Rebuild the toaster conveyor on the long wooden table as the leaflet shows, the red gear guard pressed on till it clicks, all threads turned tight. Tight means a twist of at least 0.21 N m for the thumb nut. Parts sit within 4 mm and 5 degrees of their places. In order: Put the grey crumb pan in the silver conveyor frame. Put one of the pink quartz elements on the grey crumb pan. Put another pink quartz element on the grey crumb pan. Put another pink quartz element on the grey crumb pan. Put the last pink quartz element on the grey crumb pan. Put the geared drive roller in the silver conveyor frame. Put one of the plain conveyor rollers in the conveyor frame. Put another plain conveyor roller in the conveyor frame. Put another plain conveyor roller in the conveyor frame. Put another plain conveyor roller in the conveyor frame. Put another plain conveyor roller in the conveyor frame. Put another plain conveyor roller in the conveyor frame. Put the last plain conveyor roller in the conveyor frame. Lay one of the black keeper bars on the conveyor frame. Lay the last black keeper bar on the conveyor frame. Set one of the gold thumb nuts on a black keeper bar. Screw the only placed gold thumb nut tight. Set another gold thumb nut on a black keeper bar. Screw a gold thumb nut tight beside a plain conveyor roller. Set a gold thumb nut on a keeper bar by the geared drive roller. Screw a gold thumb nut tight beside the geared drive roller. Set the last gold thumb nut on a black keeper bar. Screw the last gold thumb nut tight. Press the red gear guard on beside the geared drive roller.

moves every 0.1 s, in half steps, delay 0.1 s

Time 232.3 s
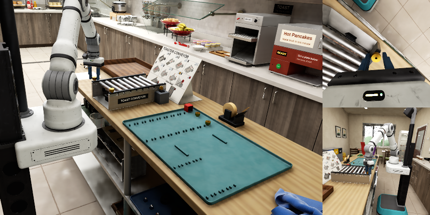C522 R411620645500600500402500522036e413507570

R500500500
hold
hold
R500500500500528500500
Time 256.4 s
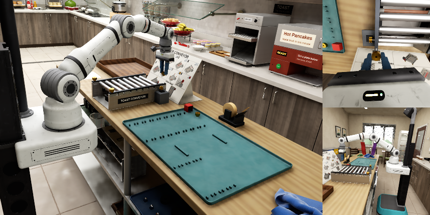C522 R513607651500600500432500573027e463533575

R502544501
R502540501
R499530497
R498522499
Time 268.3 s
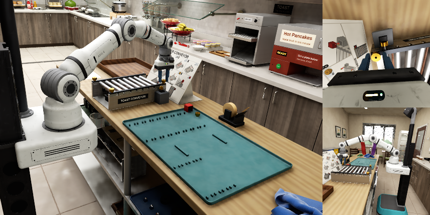C522 R513620651500600500420500441036e464537577

R501500498500372500500
R500500500500372500500
R498498499500372500500
R498500499500370500500
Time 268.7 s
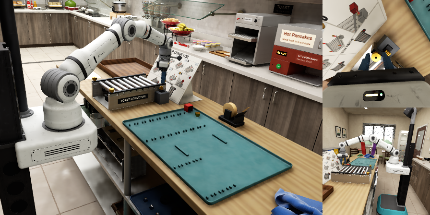C522 R513620651500600501496500400036e464537577

R500498500500370500500
R500500500500372500500
R500500500500372500500
R500500500501372498500
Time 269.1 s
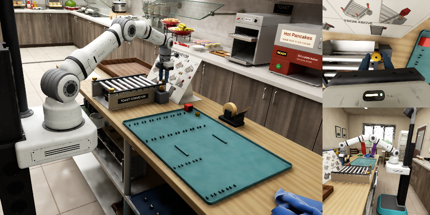C522 R513620651499600501575501434036e464537577

R500498500501370498500
R498498499498370499500
R498500499498372499500
R500500500500372500500
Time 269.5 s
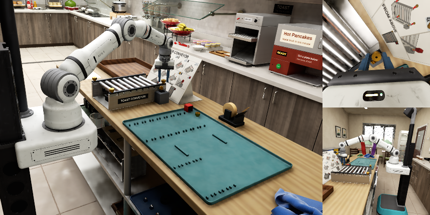C522 R513620651500600500598500518036e464536577

R500500500500372500500
R501498498500370500500
R500500500501370498500
R500500500501372498500
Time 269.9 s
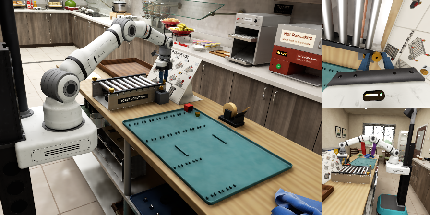C522 R513620651499600500548500588036e464537577

R500500500500372500500
R500498500500372500500
R500500500500370500500
R498498499500398500500
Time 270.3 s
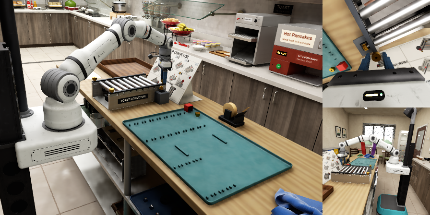C522 R513620651500600500462499592036e464537577

R498500499500446500500
R500500500500484500500
hold
hold
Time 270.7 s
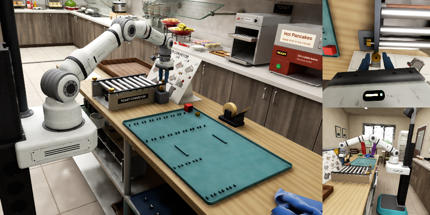C522 R513620651500600500432500573036e464537577

R500498500500500500464
hold
hold
hold
hold
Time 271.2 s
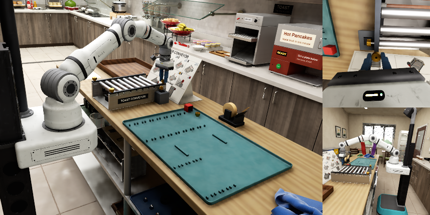C522 R513620651500600500432500573027e464537577

hold
R500500500500508500500
R500500500500550500500
R500500500500596500500
R500500500500624500500
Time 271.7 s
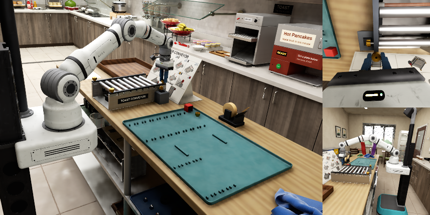C522 R513620651500600500441500581027e464537577

R500500500500628500500
R501500498500628500500
R501500498500628500500
R499500497500630500500
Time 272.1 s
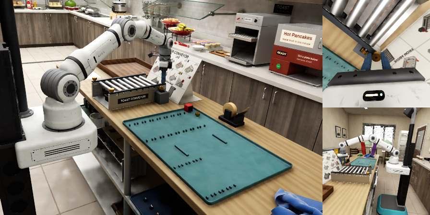C522 R513620652500600500523500597027e464537577

R499500497500630500500
R499500497500630500500
R499500497500628500500
R499500497500628500500
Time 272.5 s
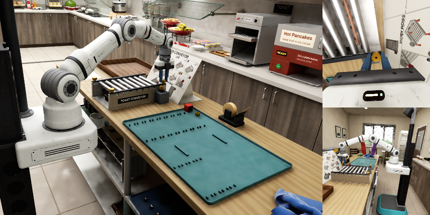C522 R513620652500600500591500542027e464537577

R499500497500628500500
R499500497500630500500
R499500497500630500500
R499500497500630500500
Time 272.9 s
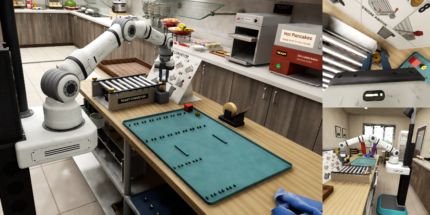C522 R513620652500600500590500456027e464537577

R497500497500628500500
R497500497500628500500
R496500498502628501500
R496500498501630503500
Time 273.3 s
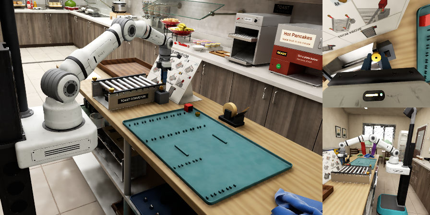C522 R513620652500600500522500402027e464537577

R496500498501630503500
R498500499501630503500
R498500499500628500500
R498500499500628500500
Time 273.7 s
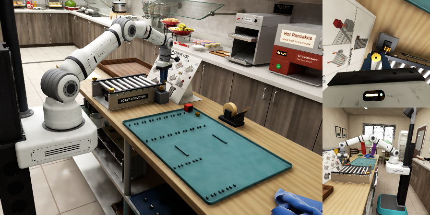C522 R513620651500600500429500429027e464537577

R498500499500628500500
R498500499500630500500
R498500499500622500500
R498500499500580500500
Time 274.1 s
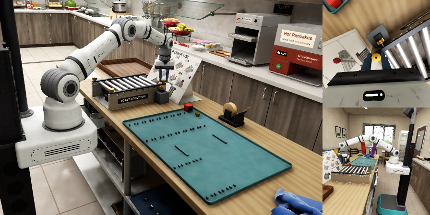C522 R513620651500600500400500500027e464537577

R498500499500532500510
hold
R498500499500500500500
hold
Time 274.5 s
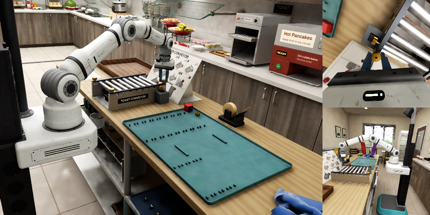C522 R513620651500600500406500534029e464537577

R500498500500492500500
R500498500500454500500
R500500500500412500500
R500500500500388500500
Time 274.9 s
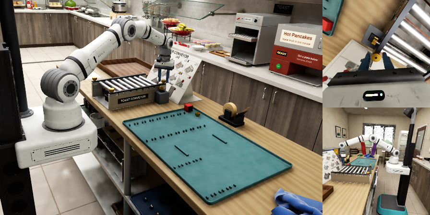C522 R513620651500600500403500524037e464537577

R500500500500382500500
R500498500500382500500
R500498500500380500500
R500500500500382500500
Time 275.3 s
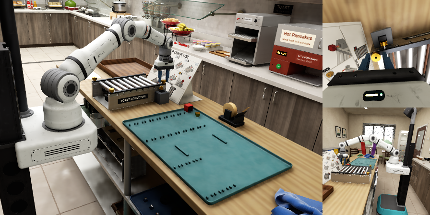C522 R513620651500600500415500447037e464537577

R501500498500382500500
R501500498500382500500
R500498500500380500500
R498500499500382500500
